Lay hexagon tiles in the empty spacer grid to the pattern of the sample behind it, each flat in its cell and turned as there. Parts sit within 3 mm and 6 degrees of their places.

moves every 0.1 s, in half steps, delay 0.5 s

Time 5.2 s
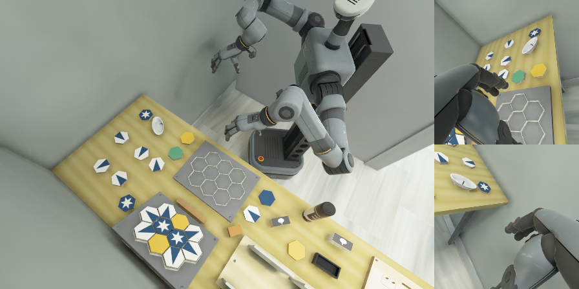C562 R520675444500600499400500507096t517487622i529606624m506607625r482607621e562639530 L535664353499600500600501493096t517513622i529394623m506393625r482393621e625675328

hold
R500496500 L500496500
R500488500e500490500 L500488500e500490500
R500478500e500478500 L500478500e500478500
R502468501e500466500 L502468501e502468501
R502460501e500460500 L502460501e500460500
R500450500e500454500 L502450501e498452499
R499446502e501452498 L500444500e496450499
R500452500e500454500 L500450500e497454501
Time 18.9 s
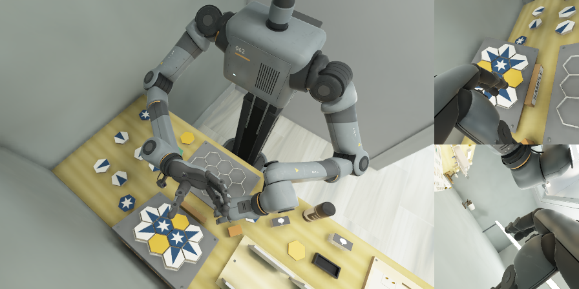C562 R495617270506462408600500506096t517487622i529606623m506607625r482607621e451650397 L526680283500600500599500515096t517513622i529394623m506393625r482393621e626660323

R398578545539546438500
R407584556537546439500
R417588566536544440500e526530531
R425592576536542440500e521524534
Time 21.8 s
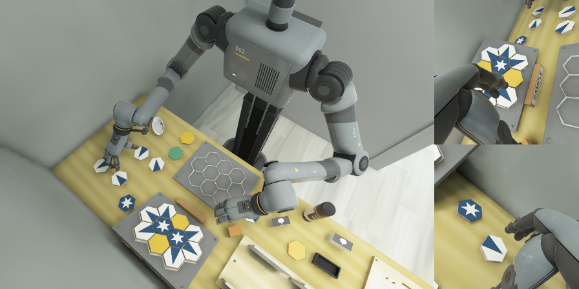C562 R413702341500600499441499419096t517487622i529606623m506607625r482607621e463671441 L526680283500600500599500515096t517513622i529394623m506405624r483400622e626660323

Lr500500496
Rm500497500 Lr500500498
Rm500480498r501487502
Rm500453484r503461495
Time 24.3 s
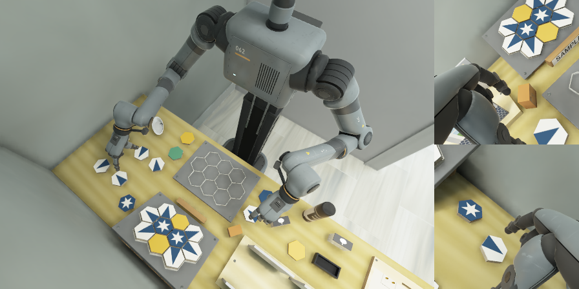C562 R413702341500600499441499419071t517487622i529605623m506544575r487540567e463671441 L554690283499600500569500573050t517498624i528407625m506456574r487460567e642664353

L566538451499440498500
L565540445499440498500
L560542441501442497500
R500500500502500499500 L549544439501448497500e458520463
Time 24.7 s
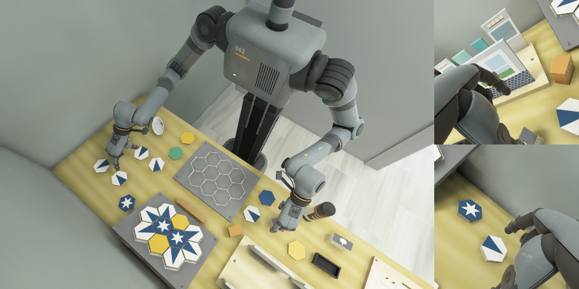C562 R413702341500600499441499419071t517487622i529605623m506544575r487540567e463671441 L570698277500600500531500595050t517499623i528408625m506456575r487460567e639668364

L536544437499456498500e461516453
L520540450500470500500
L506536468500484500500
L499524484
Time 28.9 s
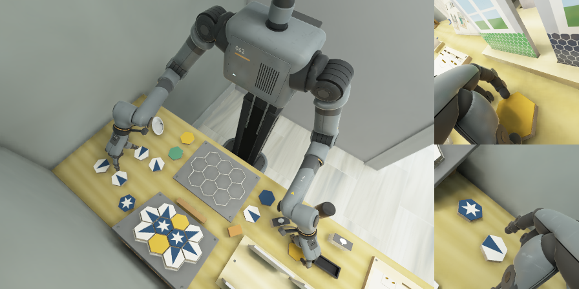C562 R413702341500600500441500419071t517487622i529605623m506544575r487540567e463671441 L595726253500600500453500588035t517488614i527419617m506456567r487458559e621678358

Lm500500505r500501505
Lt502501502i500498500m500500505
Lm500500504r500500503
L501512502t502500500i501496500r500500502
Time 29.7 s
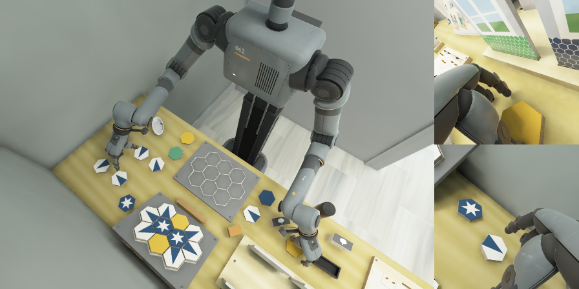C562 R413702341500600500441500419071t517487622i529605623m506544575r487540567e463671441 L595725252499600500453499588048t517498623i527411625m506456573r487460565e620678357

L490490518t499502500
L495494508
hold
hold
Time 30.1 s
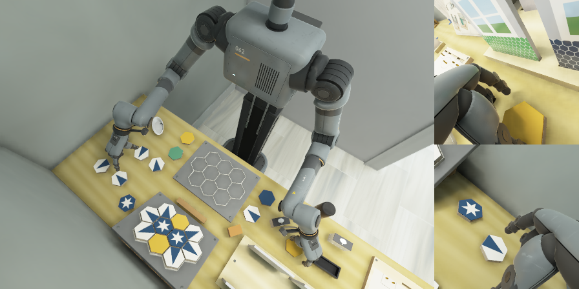C562 R413702341500600500441500419071t517487622i529605623m506544575r487540567e463671441 L595723253499600500453499588050t518498623i528407625m506456575r487460567e621678357

hold
L500500500
L498506501
L498514501500502500500
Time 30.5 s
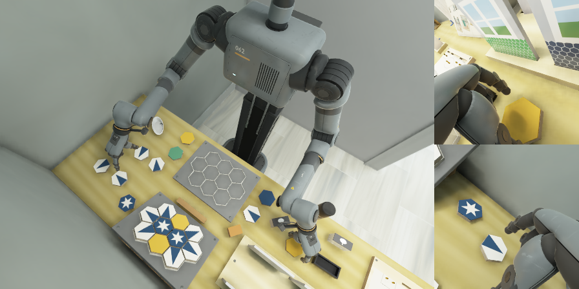C562 R413702341500600500441500419071t517487622i529605623m506544575r487540567e463670441 L593721256500600500453500588052t517500623i528407625m506456575r487460567e621678360

L498522501
L500526500
L500524500
L500516500
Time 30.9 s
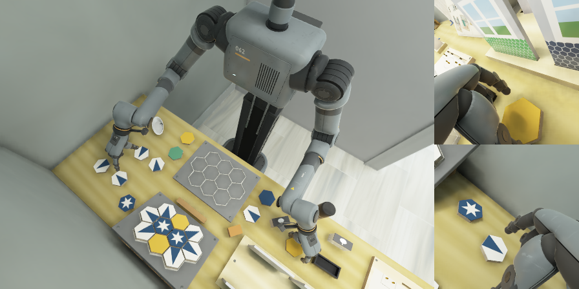C562 R413702341500600500441500419071t517487622i529605623m506544575r487540567e463670441 L593721256500600500453500588052t517500623i528407625m506456575r487460567e621678360

L501508502
hold
hold
L502504499
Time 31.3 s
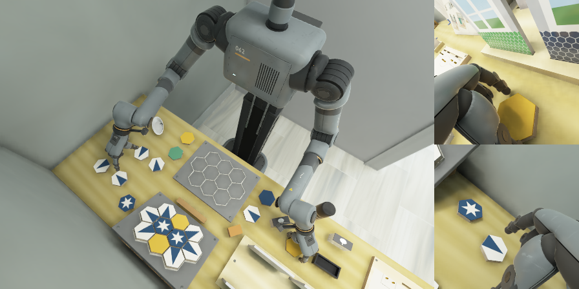C562 R413702341500600500441500419071t517487622i529605623m506544575r487540567e463670441 L593726256500600500454500589052t517500623i528407625m506456575r487460567e621678360

Li500501500
Lt500495498i500505499
Lt500494496
Lt500493494i500506497
Lt500495493i500507493
Lt500495493i500507493
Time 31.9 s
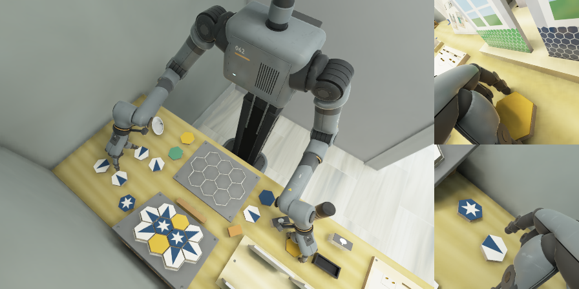C562 R413702341500600500441500419071t517487622i529605623m506544575r487540567e463670441 L593727256500600499454500589053t517501623i528407625m506456575r487460567e621678360

Li500502498
Lt500497502i500503503
Lt500495504i499508504m500500497r500500497
Lt500493504i499511502
Lt500492501m500500497r500500497
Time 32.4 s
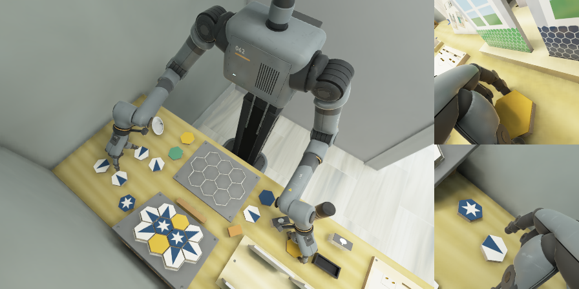C562 R413702341500600500441500419071t517487622i529605623m506544575r487540567e463670441 L593728256500600500454500589042t517493618i527412622m506456575r487460567e621678360

Lt501491499i499510499m500500497r500500497
Lm500500497r500500497
Lm500500497r500500497
Lm500500497r500500497
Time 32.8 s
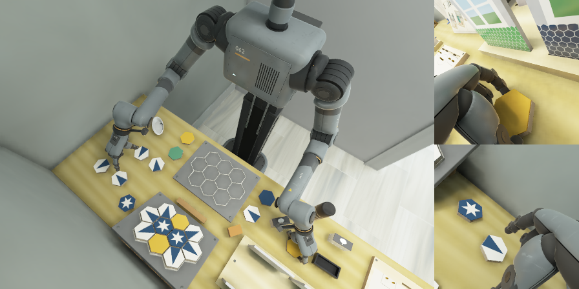C562 R413702341500600500441500419071t517487622i529605623m506544575r487540567e463670441 L593728256500600500454500589040t517491616i527413621m506456574r487460566e621678360

hold
Lt501495498m500500497r500499497
hold
Li499512499m500500497
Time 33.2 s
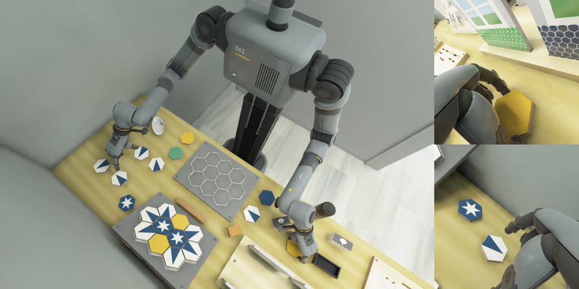C562 R413702341500600500441500419071t517487622i529605623m506544575r487540567e463670441 L593728256500600500454500589039t516490618i527413622m506456570r487460562e621678360

Lm500499498r500499499
hold
hold
hold
hold
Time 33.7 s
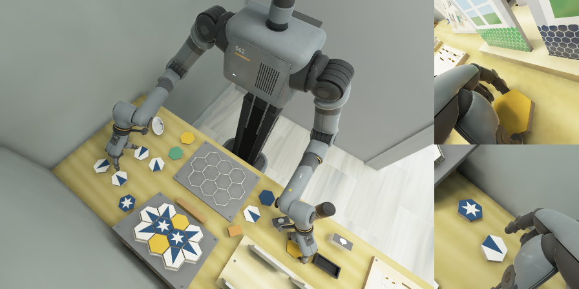C562 R413702341500600500441500419071t517487622i529605623m506544575r487540567e463670441 L593728256500600500454500589038t517488618i527411621m506456566r487459557e621678360

L498484501
L497468502
L486452508500502500500
L471442521500506500500
L445448540500508500500e499502510
L424462552500510500500
L414476559500512500500
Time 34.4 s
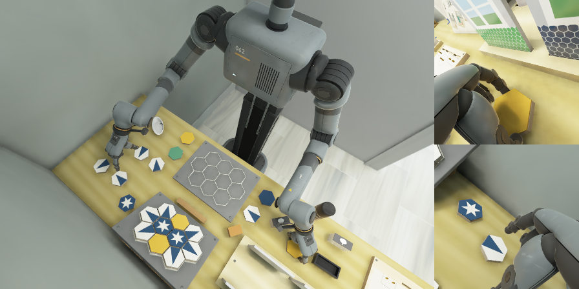C562 R413702341500600500441500419071t517487622i529605623m506544575r487540567e463670441 L593727256500600500454500589038t517488618i527411621m506455564r487458557e621678360

L411484561500514500500
L411490561500514500500
L411492561503514501500e478506509
L408494560501512502500e475506506
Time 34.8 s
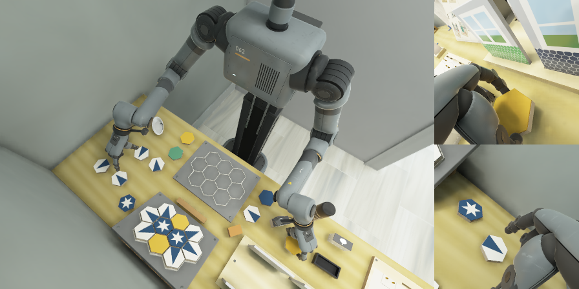C562 R413702341500600500441500419071t517487622i529605623m506544575r487540567e463670441 L586716260500600500457500590038t517488618i527411621m506455564r487458557e621678362

L410496559500512500500e471508506
L411498561500514500500t502496499r500499500e468508506
L411498561501514502500e473506495
L412498562501514502500e480504479
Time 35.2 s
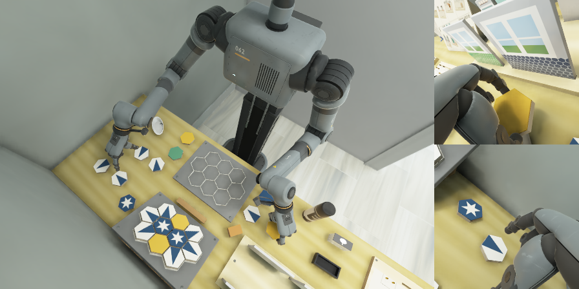C562 R413702341500600500441500419071t517487622i529605623m506544575r487540567e463671441 L568712273500600499466501594038t517488618i527411621m506455564r487458557e616680366

L412500562503514501500e473506479
L412500560500512500500e467504474
L411502561500512500500e465502470
L411506561501514502500e462502465
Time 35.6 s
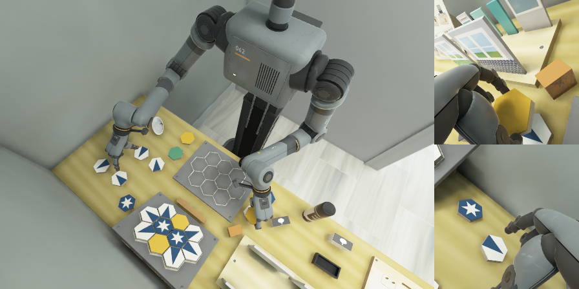C562 R413702341500600500441500419071t517487622i529605623m506544575r487540567e463670441 L548711286500600499475501597038t517488618i527411621m506455564r487458557e610682367

L412508560503514501500e457502465
L421514554503512501500e455500481
L433518547501510502500e458500498
L456526532
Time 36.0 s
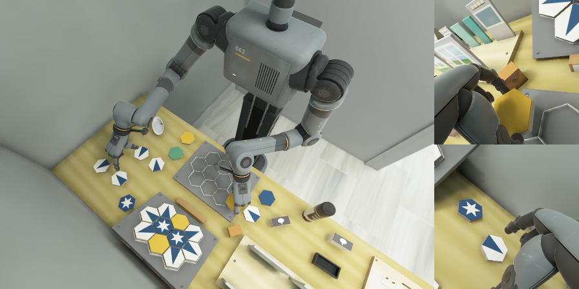C562 R413702341500600500441500419071t517487622i529605623m506544575r487540567e463670441 L529711299500600499484501599039t518489618i527412621m506455564r486457557e605683363

L481528514500504500500
L495518503
L500506500
hold
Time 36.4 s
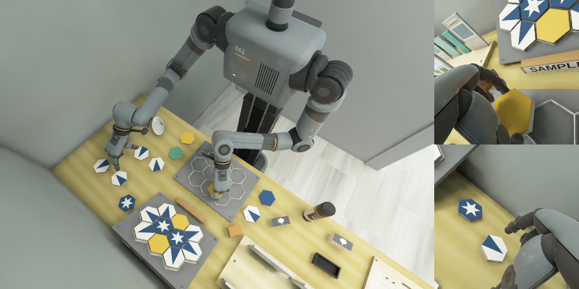C562 R413702341500600500441500419071t517487622i529605623m506544575r487540567e463670441 L510714312500600500494500600039t518489618i527412621m506455564r486457557e595683357

hold
L500506500
L499514498498500501500
L501520497
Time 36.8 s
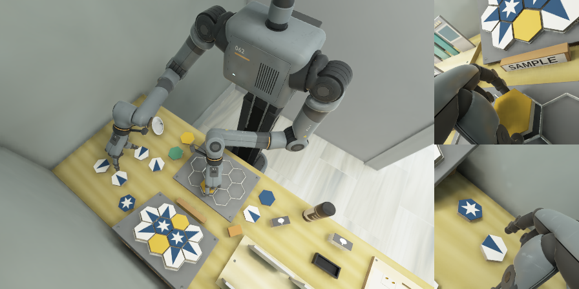C562 R413702341500600500441500419071t517487622i529605623m506544575r487540567e463670441 L504719316500600500497500600039t518489618i527412621m506455564r486457557e592683357

L502520499498500501500
L501518502t500495498e505498492
L501514502e502498485
L500508500e501498487
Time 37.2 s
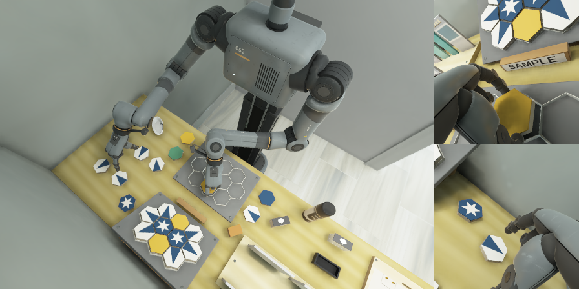C562 R413702341500600500441500419071t517487622i529605623m506544575r487540567e463670441 L504719316500600500497500600039t518489618i527412621m506455564r486457557e592683357

hold
hold
hold
Lt500498499i499506500
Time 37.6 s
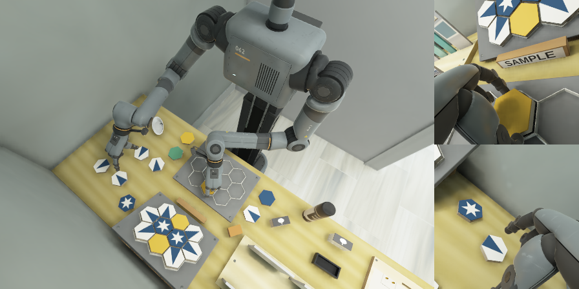C562 R413702341500600500441500419071t517487622i529605623m506544575r487540567e463670441 L504723316499600499497501600039t518489618i527412621m506455564r486457557e593683357

L500498500t500501500i500501500
L500494500t500501502i500499502
L500490500t500501503i500498503
L501482502496498500500t500501505i500498503
L504472500493500500500i500498502
L515460493t500506503i500498501m500501504r500501504
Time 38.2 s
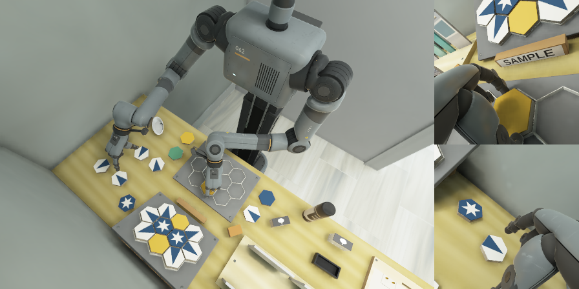C562 R413702341500600500441500419071t517487622i529605623m506544575r487540567e463670441 L504724316499600499497501600039t518488618i528411621m506455564r486457557e593683355

L532452483497502499500t500507501m500500506r500501505
L555460468498506501500t500508500m500500506r500501505
L574474456500508500500m500500506r500501505e575490484
L587486450500508500500t500503500m500501505r500501505e585484485
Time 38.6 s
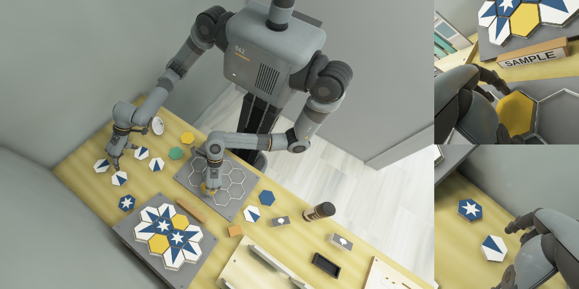C562 R413702341500600500441500419071t517487622i529605623m506544575r487540567e463670441 L504722316499600497497503600042t517490621i528408624m506455564r486457557e593683355

L589492449500508500500m500501504r500501504e589478491
L589498449500508500500t500501500e589474496
L589500449500508500500e588468497
L587504450500508500500e583462500
